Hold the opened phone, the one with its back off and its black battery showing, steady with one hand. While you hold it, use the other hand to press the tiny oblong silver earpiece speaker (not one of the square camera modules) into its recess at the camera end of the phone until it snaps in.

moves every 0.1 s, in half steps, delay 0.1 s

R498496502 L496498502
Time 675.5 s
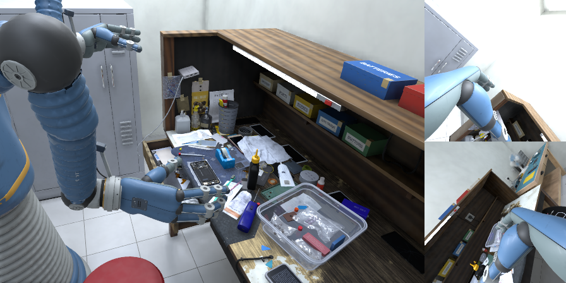C531 R497634424565514574574508433154t526483696i537667699m507668700r478668694e438531360 L428574562595519524523506403154t526517696i537333699m507332700r478331694e347480560

Li499500500m500503500
Li496500500m500531498r500517502
Li493500499m501569477r500566490
Li492500499m503584440r502592454
Li494499499m503558434r504576417
Lm502523455r504533429
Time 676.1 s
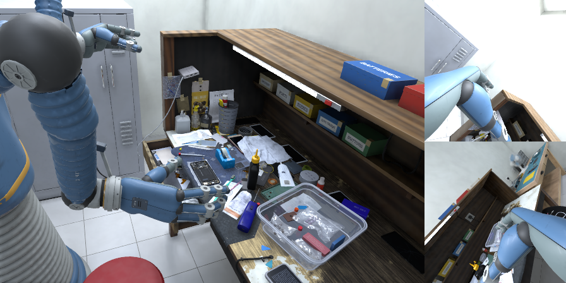C531 R497634424565514574574508434154t526483696i537667699m507668700r478668694e438531360 L427574562595519524523506403121t526517696i530333698m508407671r478403678e347480560

Li499500500
Lm501502490r500499490
Lm501500493
Rt511506502i500505498m500501500 Lr500500499
Rt559542501i503524489m500514498r499506498 Lm500500499
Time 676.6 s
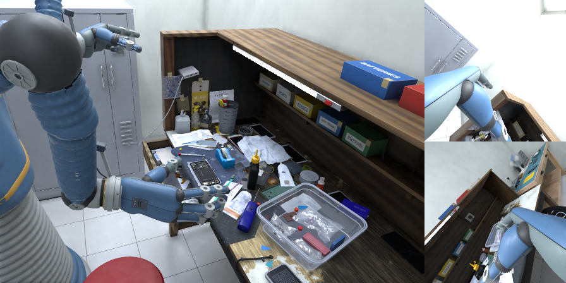C531 R497634424565514574574508434154t526483696i537667699m507668700r478668694e438531360 L427574562595519524523506403110t526518696i527333697m511430621r482435607e347480560

Rt591589479i506545473m500536493r498519493
Rt577626447i509552462m501554481r494546477
Rt513632427i506535471m501555468r494545474
Rt471594443m501529480r494535474
Rt474543472i501508491m500516485r497517483
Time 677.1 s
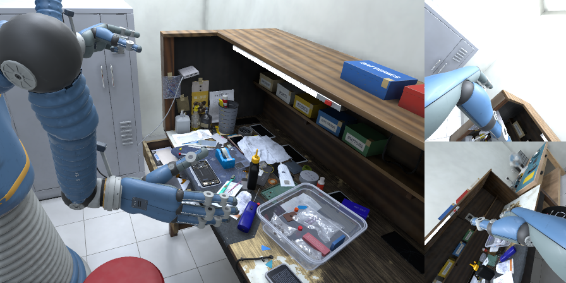C531 R497634424565514574574508433078t628618647i545718667m508727680r472713673e438531360 L427574562595519524523506403110t526518696i527333697m511430620r482435606e347480560

Rt483514492i501506493m500508492r499509490
Rt491504499i501506493 Lt500499500i500501500
R496498502496498498500 L498502498502502502500t500491502i500509503e506498482
R496502502492494497500i501506492 L503512490505504507500t500486502i500513502e510490453
R498508504484488495500 L508526479511506513500t500487501i500517501e520494432
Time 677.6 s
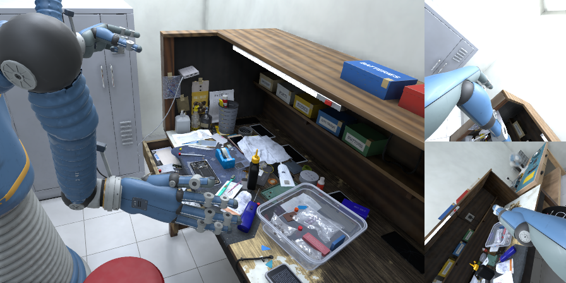C531 R497634424565514575574508434043t592665619i546723662m508744663r470731655e438531360 L427574562595519524523506403107t526516697i527336698m511430620r482435606e347480560

R500514504479480492500 L513542467516510520500t500492500e535506431
R499520506473476489500 L518556459520512526500i499511500e542518440
R499524508469472489500 L522564458521514530500i499513500
R499524510467472489500 L524568456523514532500t500496498i500513500
R499522510465472489500 L526568456523516532500t500490500i500511500
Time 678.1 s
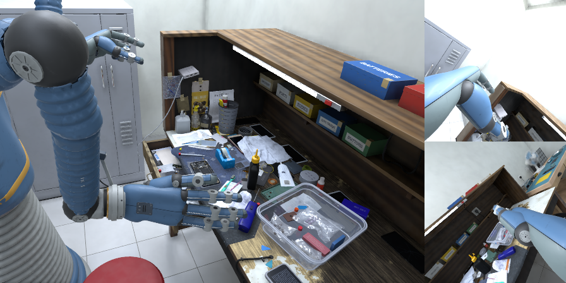C531 R496639425555522580583494445043t592665619i546724661m508744663r470731655e439531365 L431584555593530520514520403080t527501698i526360700m511430620r482435606e354481546

R499522510465472487500 L526568454523516532500t500488500i500512499
R499524510465472487500 L528568454523518530500t500488500i501512494e541538470
R501524512465472487500 L530566455523518532500t500489500i502512488e537538471
R501526512465474489500 L532568457523516532500t500489500i504512481e537536471
R501524512465474489500 L534568459523516532500t500489500i503510486e533534465
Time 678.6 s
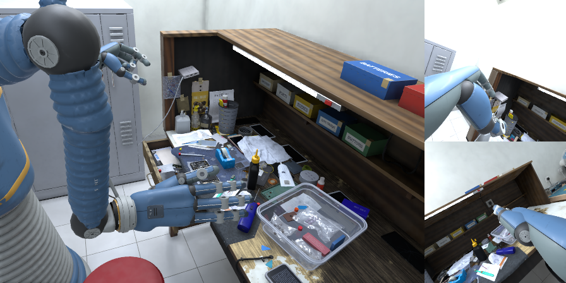C531 R496646427540538583591474468043t592665619i546724661m508745663r470731655e441530374 L437600545587547516497538407053t527485698i528381693m511430620r482435606e362487537

R499524512465474489500 L534570459523516532500t500490495i502510493e534540477
R499524512467472489500 L534570459523518532500t501490489i501509498e534546501
R499522514467472487500 L538568461523518530500t502489483i501513500e536552519
R501524514467472487500 L540568464523518530500t502488483i502512500e537558530
R501524514465472487500 L541570466523518530500t501490489i501505500e537560532
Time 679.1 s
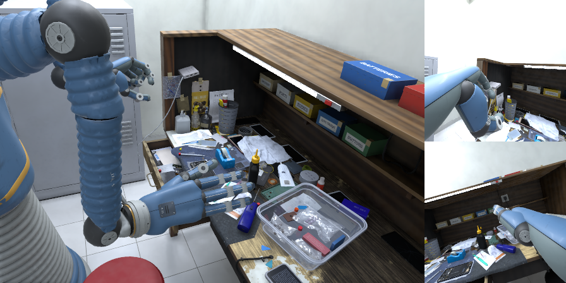C531 R496652430527555579592461496043t592665619i546724661m508744663r470731655e442529385 L445615537575564517477550417026t528466687i532399679m511430620r482435606e369495533

R500524516465472487500 L543570466523518530500t500492495i500504499e533554517
R500524516465472489500 L545568468523518530500t500494499i500503500e532558521
R500524516465472489500 L549568468523518530500t500495500e531556513
R501524514465474489500 L551568473523518530500t500490500e531558513
R500524516465472487500 L555568475521518530500t500497499i500502499e528558519
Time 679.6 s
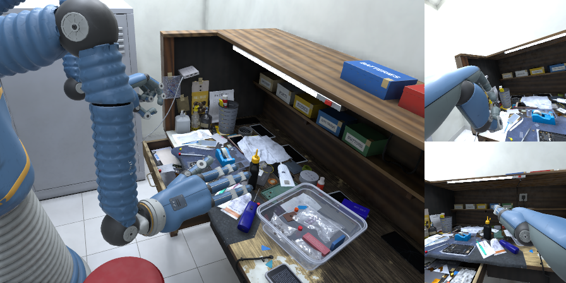C531 R496659432517571568586455525043t592665619i546724661m508744663r470731655e442529397 L454632530561576522455556430009t529453676i533408679m511430620r482435606e376506536

R499526516465472487500 L556568479521518530500t501494498i501506497m500500496r500500497e527560511
R500526518467472487500 L558566481521518530500t500496500i500499500m499500500r500500501e527564517
R500526518467472487500 L560566484523518530500i499498501m500500501r500500501e527568517
R502524516467472487500 L561564488523518530500t500496501i499497501e527568513
R500524518465472487500 L565564492523518528500t500498499i500503499m500500499r500500499e526576519
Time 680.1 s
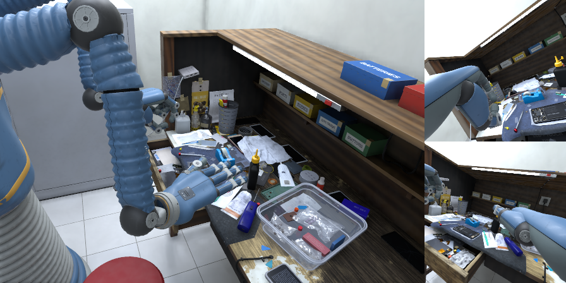C531 R496666434511584552573457553043t592665619i546724661m508745663r470731655e440530410 L466647526545584529435553446000t529445676i533409678m511430619r482435607e381518538

R500524518465472487500 L566562498521518528500t501494497i501508497m500500495r500500495e525576512
R498526520465472487500 L568562502521518528500t500499500i500499500m500500501r500500501e522572502
R500528518465472487500 L572558507521518528500r500500502e520572500
R500528518465472487500 L573554509521518528500e520580506
R500528518467472487500 L575552513521518528500e520586502
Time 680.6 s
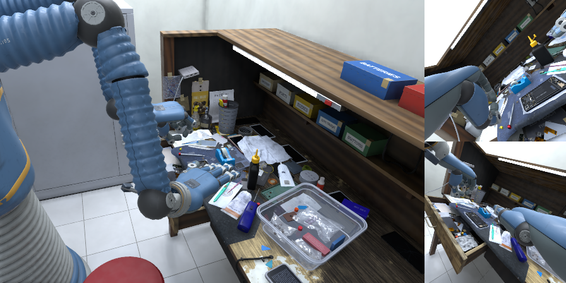C531 R497673437511594533556467576043t592665619i546724661m508745663r470731655e437531425 L479662526528587540418544463000t530441675i533409678m511430619r482435606e386531538

R500526518467472487500 L577550519522518526500e516586500
R500526518467472487500 L574546523522518526500e514592501
R500524516469474487500 L568538524520518522500e512590501
R499520514475478490500 L556530523516516518500
R499514512483484492500 L540520520511512511500
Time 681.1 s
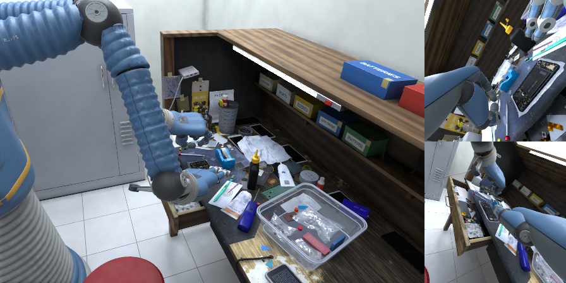C531 R498680439515598512536483592043t592665619i546724661m508745663r470731655e432534439 L494673530513584552406527479000t530442676i533408678m511430620r482435607e389547537

R498506504488490495500 L525508514506508505500
R498500502
hold
hold
hold
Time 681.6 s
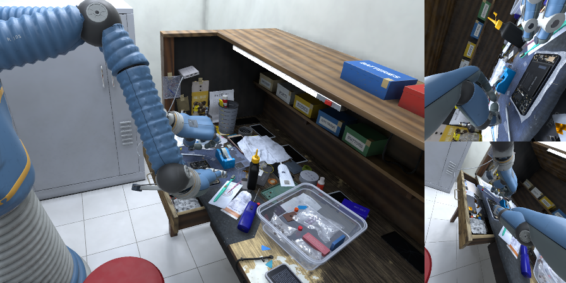C531 R498682440518598505528490596043t592665619i546724661m508745663r470731655e430535444 L500676533510582556404522485000t530442676i533408678m511430620r482435607e390553536

hold
hold
L498496502
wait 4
R496494502 L496496502
R494492501 L494494503
hold
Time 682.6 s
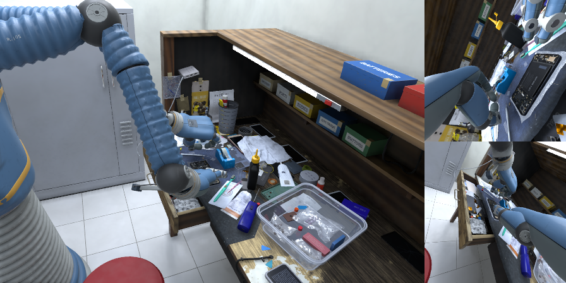C531 R498682440518598505528490596043t592665619i546724661m508745663r470731655e430535444 L500676533511582556404523486000t530442676i533408678m511430620r482435607e390553537

R496494502
hold
hold
L498498500
L496500498500502500500
L496502496
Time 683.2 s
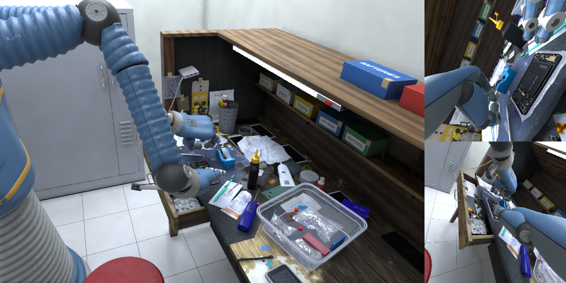C531 R498682440518598505528490596043t592665619i546724661m508745663r470731655e430535444 L500676533511582556404523486000t530442676i533408678m511430620r482435607e390552537

L495506493500504500500
L497508494
L497508494500504500500
L496508496
L494508495500504500500
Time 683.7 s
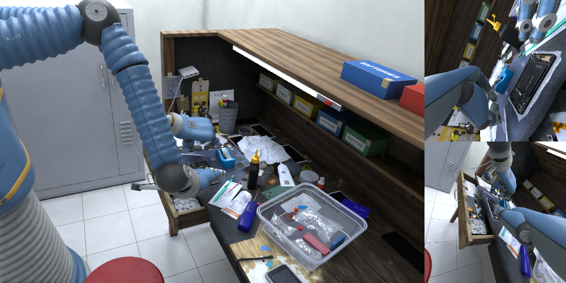C531 R498682440518598505528490596043t592665619i546724661m508745663r470731655e430535444 L500677532512582556403523488000t530442676i533408678m511430620r482435607e390553536

L494510495500504500500
L496510496500504500500
L496510498500504500500
L496510498500504500500
L496510500500504500500
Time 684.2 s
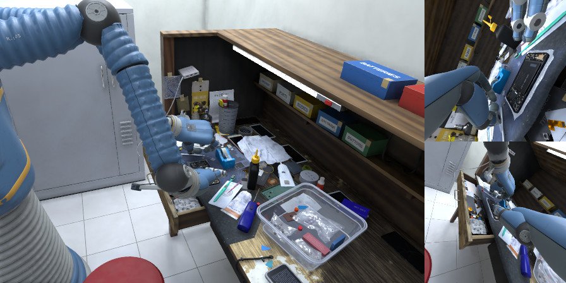C531 R498682440518598505528490596043t592665619i546724661m508745663r470731655e430535444 L500680531513582556403522490000t530442676i533408678m511430620r482435607e390555536

L496510500500504500500
L496510500500504498500
L496508502500504498500
L496508502
L496508502500502500500
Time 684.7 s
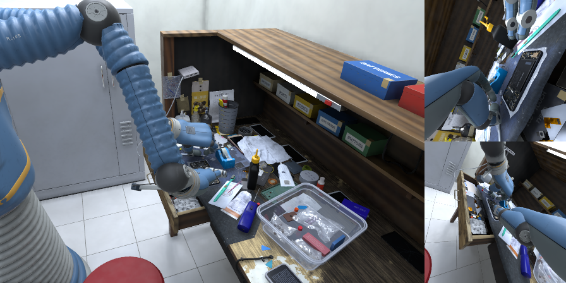C531 R498682440518598505528490596043t592665619i546724661m508745663r470731655e430535444 L500683530515582555403523493000t530442676i533408678m511430620r482435607e390557536

L498506502
L498506502500502500500
L498504502
L496504500
L496504500
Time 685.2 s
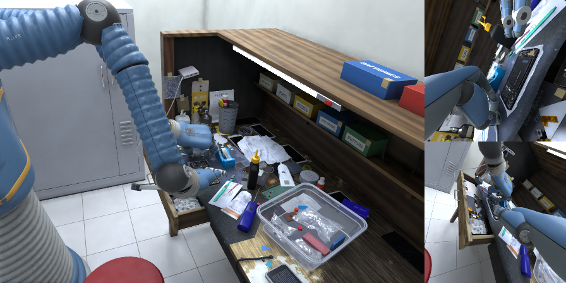C531 R498682440518598505528490596043t592665619i546724661m508745663r470731655e430535444 L500685531516582555403522494000t530442676i533408678m511430620r482435607e390558536

L496504500
L496504502
L498496502
L498494502t501501501
Lt501501502
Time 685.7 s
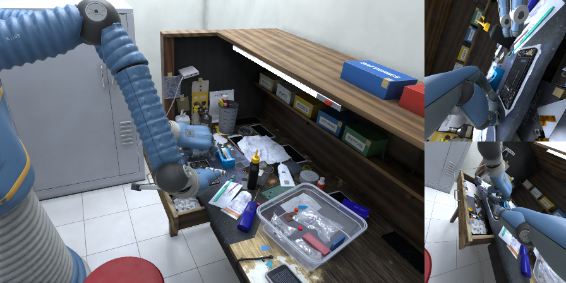C531 R498682440518598505528490596043t592665619i546724661m508745663r470731655e430535444 L500686530516582555403523495000t529441675i533408678m511430620r482435607e390559536

hold
hold
hold
Lt500495500i500504501
hold
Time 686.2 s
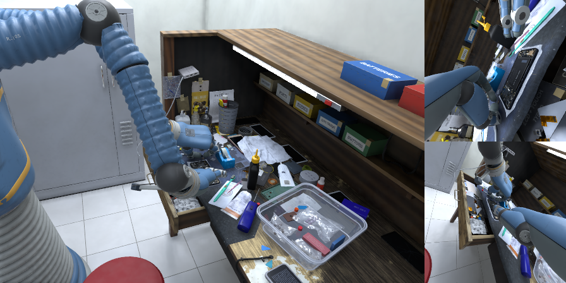C531 R498682440518598505528490596043t592665619i546724661m508745663r470731655e430535444 L500685531516582555403523495000t530441676i533408678m511430620r482435607e390558536

Lt500495499i501505500
Lt500500499i500501499
L496498502t500498498i500503498m500500498r500500498
L496500502t501495497i501506497m500501495r500500495
Lt501492497i501508497m500501495
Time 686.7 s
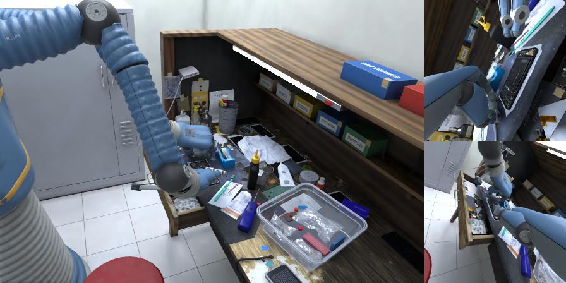C531 R498682440518598505528490596043t592665619i546724661m508745663r470731655e430535444 L500686531516582555403523495000t530436675i533413678m511430619r482435605e390558536

L496502502m500501495r500500495
Lt501495499i501505498m500500495r500500495
Lt501495498i501506497m500500495r500499495
Lm500500495r500499496
Lt501494498m500500495r500499496
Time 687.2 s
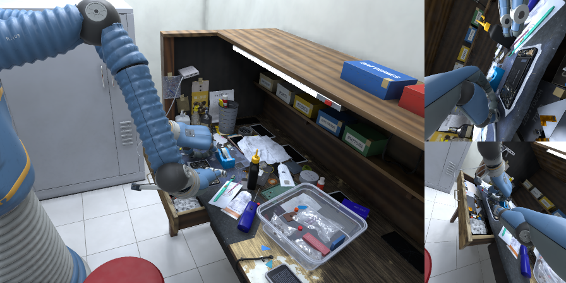C531 R498682440518598505528490596043t592665619i546724661m508745663r470731655e430535444 L500686531516582555403523495000t529435674i534414678m511431610r482435597e390559536

Lm500500495r500499496
Lm500500495r500499496
L496496502m500499496r500498497
Lm500498498
L498494502m500498498r500498499
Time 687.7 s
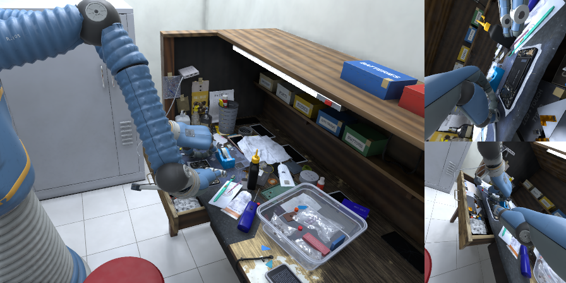C531 R498682440518598505528490596043t592665619i546724661m508745663r470731655e430535444 L500686531516582555403523495000t529434675i534414678m511430602r482432591e390559536

L498490500t501496499i501505498m500498499
L498484500t501498500i501502499m500499499
L496480500i501503499
L496480502t501496498i501504498
L496486502i500505498
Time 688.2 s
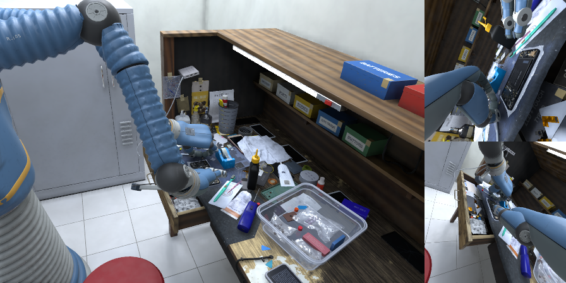C531 R498682440518598505528490596043t592665619i546724661m508745663r470731655e430535444 L500684531516582555403523495000t530435676i534414678m511428601r482431590e390557536

Lt501494498i501506497
Lt501494498i501506497
Li501506497
Lt500499499i500502499m500499496r499499497
Lt500501500i500500499m500500501r499500500
Li500499500m500501503r500501502
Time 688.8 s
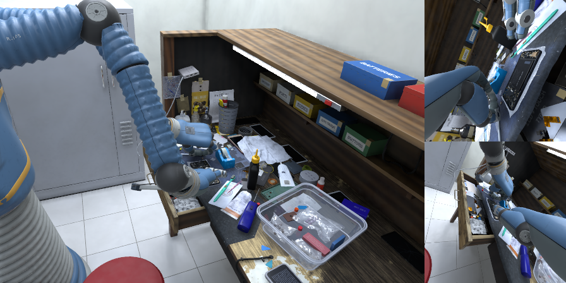C531 R498682440518598505528490596043t592665619i546724661m508745663r470731655e430535444 L500683531516582555403523495000t530435675i534414678m511428600r481430589e390556537

L496498500t500502500i500498500m500502508r501503507
Lt500505500i500495500m499502513r500501510
L496500498t500506500i499494500m499501514r500503513
L496500498r500503511
L496502498m500500505e499528506
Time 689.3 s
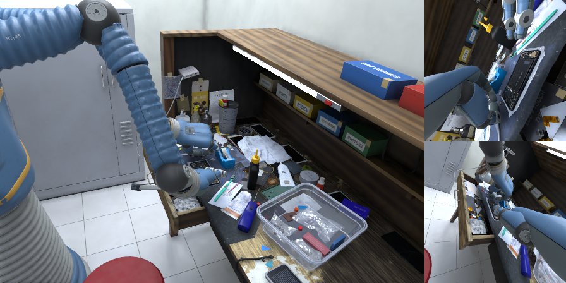C531 R498682440518598505528490596043t592665619i546724661m508745663r470731655e430535444 L500683530516582555403523495000t529440676i533408678m511431614r481433600e390556536

L496502500m500500503e499532514
L496504502e498536518
L496504504e499536514
L496504502
L498502500
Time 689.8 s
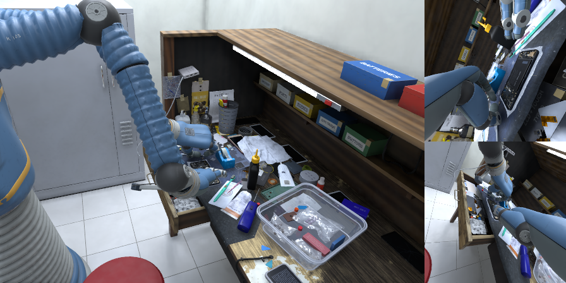C531 R498682440518598505528490596043t592665619i546724661m508745663r470731655e430535444 L499685530516582555403522494000t529443676i533406679m511431619r481436607e390559539

L498502500
hold
L496502502
hold
hold
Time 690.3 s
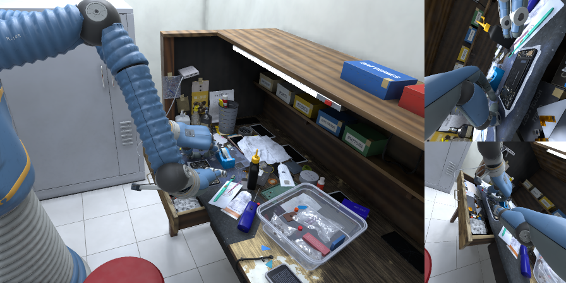C531 R498682440518598505528490596043t592665619i546724661m508745663r470731655e430535444 L500686530516582555403523495000t529442675i533406679m511431619r481436607e390561539

Lt500499501
hold
hold
Lt501500501
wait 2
Lt501496500i501504500
hold
Lt500496500i500504500
Lt500496500i500504500
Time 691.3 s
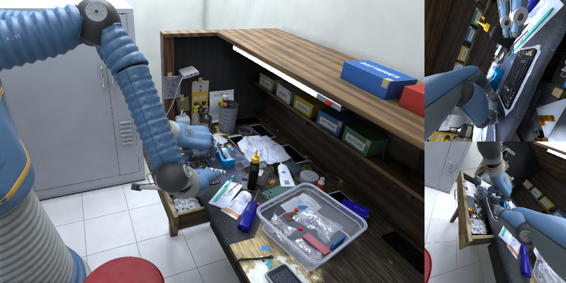C531 R498682440518598505528490596043t592665619i546724661m508745663r470731655e430535444 L499686530516582555403522495000t529438676i533409679m511431619r481436607e390561539

Li500504500
Lt501501500i500500499
Lt501498498i501502498m500500499r500499498
Lt501495497i501505497m500500495r500500495
Lt501492497i501508497m500501495r500500495
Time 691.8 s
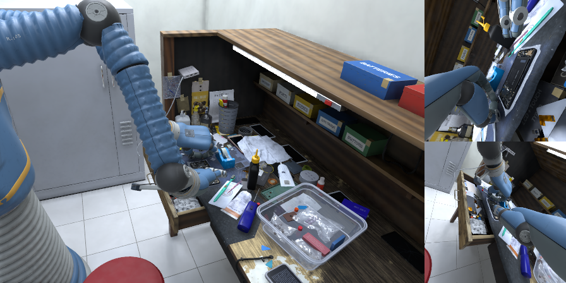C531 R498682440518598505528490596043t592665619i546724661m508745663r470731655e430535444 L499686530516582555403523495000t530435675i534412678m511430619r481435605e390561539

Lt501494498i501507498m500500495r500500495
Li501507497m500500495r500500495
Lt501494497m500500495r500499495
Lt501493497i501507496m500500495r500499496
Li501508496m500500495r500499496
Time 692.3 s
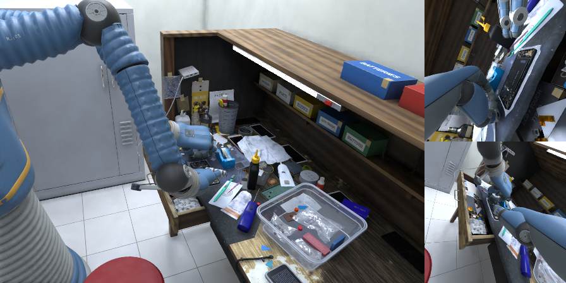C531 R498682440518598505528490596043t592665619i546724661m508745663r470731655e430535444 L500686530516582555403523495000t529435675i533413679m511431610r481435597e390561539

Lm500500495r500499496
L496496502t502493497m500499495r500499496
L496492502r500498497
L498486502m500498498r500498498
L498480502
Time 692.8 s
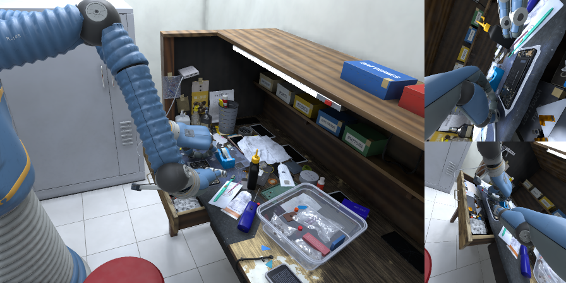C531 R498682440518598505528490596043t592665619i546724661m508745663r470731655e430535444 L499686530516582555403523495000t529435676i533413679m511429602r481432591e390561539

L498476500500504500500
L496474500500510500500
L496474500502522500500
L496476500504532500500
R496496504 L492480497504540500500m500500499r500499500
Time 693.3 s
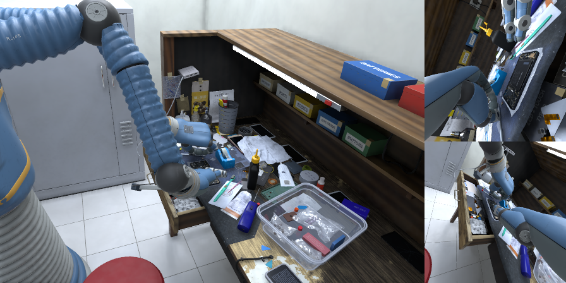C531 R498682440518598505528490596043t592665619i546724661m508745663r470731655e430535444 L500681530520581555403523502000t529434675i533414678m511428602r481432590e390556541

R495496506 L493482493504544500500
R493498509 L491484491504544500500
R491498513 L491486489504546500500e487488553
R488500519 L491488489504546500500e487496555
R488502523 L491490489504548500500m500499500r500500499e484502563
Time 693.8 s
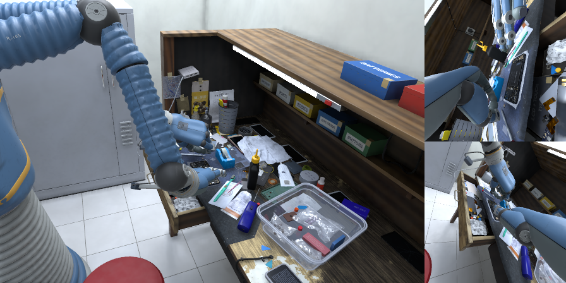C531 R497682441518598505528490596043t592665619i546724661m508745663r470731655e429535445 L500678527537579549408522533000t529434675i533414678m511428601r481431590e387548550

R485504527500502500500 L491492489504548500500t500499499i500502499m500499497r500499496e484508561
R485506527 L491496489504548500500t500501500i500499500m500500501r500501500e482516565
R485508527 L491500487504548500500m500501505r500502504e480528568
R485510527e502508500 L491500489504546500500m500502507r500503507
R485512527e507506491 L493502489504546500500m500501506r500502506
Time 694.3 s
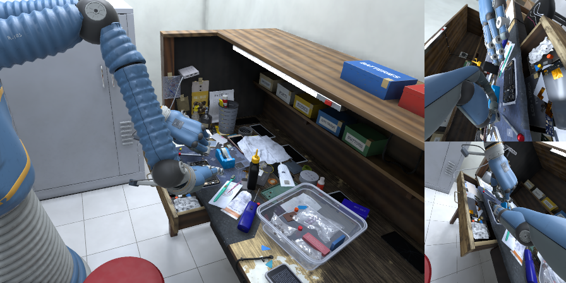C531 R495684446518598505529490595043t592665619i546724661m508745663r470731655e427535448 L499677524552577537425520563000t529436675i533412678m511429603r481432591e383547563

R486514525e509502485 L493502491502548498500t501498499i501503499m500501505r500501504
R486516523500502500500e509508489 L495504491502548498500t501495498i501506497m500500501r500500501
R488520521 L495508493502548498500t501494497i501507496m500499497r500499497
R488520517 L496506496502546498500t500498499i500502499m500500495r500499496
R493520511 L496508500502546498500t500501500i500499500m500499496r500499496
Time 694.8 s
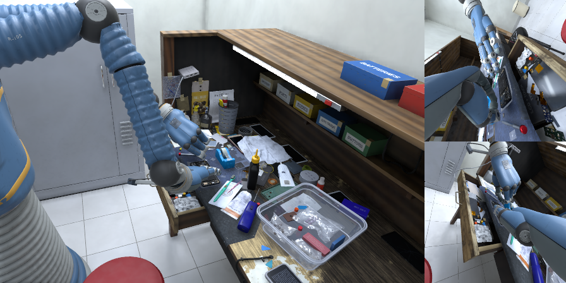C531 R492688451518598504530491595043t592665619i546724661m508745663r470731655e428534447 L499679520561576521451517585000t529435675i534414678m511429606r481433594e377555578

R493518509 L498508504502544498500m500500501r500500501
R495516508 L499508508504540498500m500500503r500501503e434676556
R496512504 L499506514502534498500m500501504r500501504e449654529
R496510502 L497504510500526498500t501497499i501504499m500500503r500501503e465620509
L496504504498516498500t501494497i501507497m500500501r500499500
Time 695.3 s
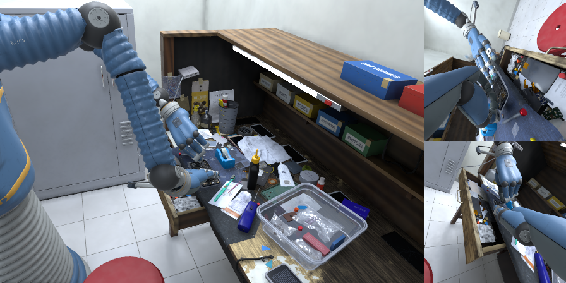C531 R491693453517598504530491595043t592665619i546724661m508745663r470731655e428538447 L499681519564576505478512597000t529436675i534412678m511430607r481433596e366580592

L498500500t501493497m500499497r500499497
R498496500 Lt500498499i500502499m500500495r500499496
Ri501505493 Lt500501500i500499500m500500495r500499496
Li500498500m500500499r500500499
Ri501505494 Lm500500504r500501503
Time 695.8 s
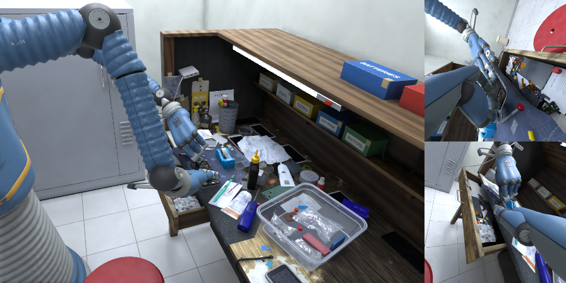C531 R491693453518598504530491595044t592665619i546725660m508745663r470731655e429539447 L499682519565576501483513598000t529436675i534413678m511429603r481432592e363589593

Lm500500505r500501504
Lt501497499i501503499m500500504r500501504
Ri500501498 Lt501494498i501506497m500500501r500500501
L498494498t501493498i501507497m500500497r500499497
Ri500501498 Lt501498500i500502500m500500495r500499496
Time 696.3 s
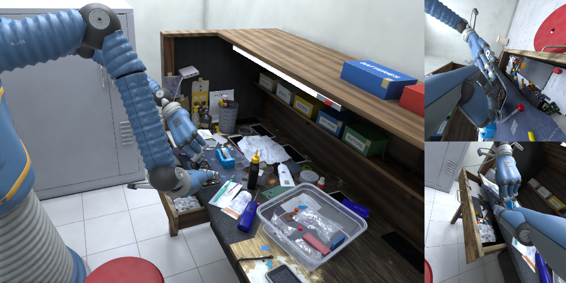C531 R491693453518598504530491595044t592665619i546725660m508745663r470731655e429539447 L499682519565576501483513598000t529434674i534414677m511429608r481433596e363589593

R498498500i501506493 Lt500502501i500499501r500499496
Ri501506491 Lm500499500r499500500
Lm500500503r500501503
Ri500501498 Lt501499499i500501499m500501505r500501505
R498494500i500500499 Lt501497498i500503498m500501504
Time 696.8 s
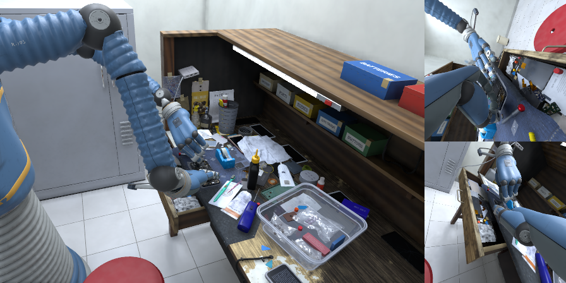C531 R491693453517598504530491595044t592665619i547726659m508745663r470731655e429539447 L499682519565576501483513598000t529436675i534412678m511429606r481433594e363589593

R498490500i500500499 L496492500498494500500t501499499i500501499m500500505r500501504
R498484498i500504495 L496490498498488500500t500504501i499496501m500502506r500502507
R499476494500502500500i500506493 L498486498496476500500t500508501i499493501m500503507r500501508
R499468490i501507492 L498482496496468502500t500507501m500502506r500501507
R500464484 L498482498494462503500m500500504
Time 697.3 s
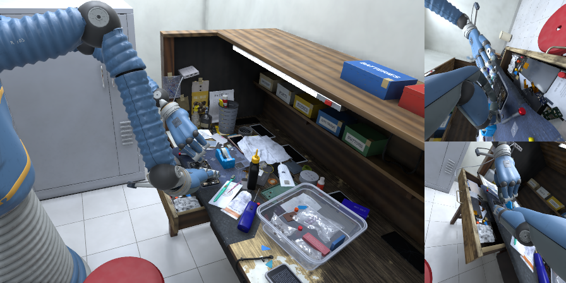C531 R492691452518598504530490595044t592665619i546724660m508745663r470731655e428537447 L499681519565576505474515595000t529441675i533408678m511432615r481435604e364584593

R500464476i501505494 L498480502494458503500t500501500m500499502
R503468470i500504495e505494488 L499482510496456504500m500498502e560380415
R503472466i500504495e510496481 L501484514498454504500t500499500
R506476462i500504495e512500477 L502486518497454506500
R506478462e515502473 L502488516497454506500
